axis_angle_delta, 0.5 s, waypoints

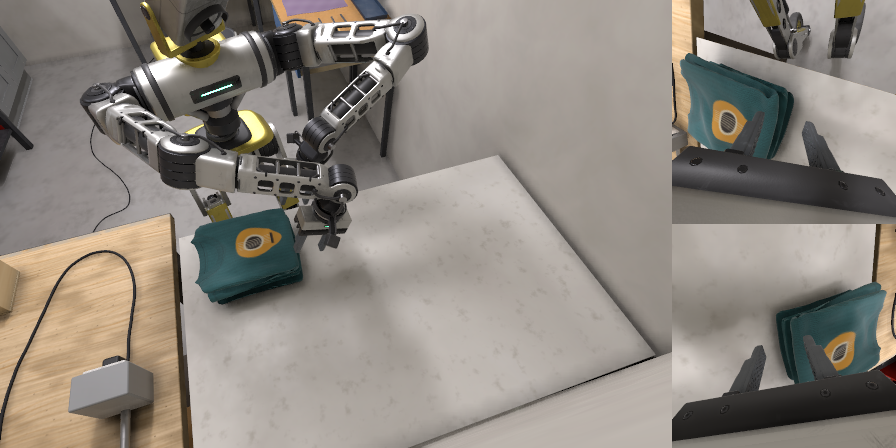R 459 32 127, -9 -38 -92, -20 -90 39, 52. L 314 65 126, -9 -38 -92, 19 90 -39, 52. Base. Camera 873 -118 856, -49 27 -83, 51 86 -3

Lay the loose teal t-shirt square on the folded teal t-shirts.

right position: 0.0 -0.1 0.8; gripper: 6.1
left position: -0.1 0.0 0.9; gripper: 6.1
base: -0.1 0.0 0.0
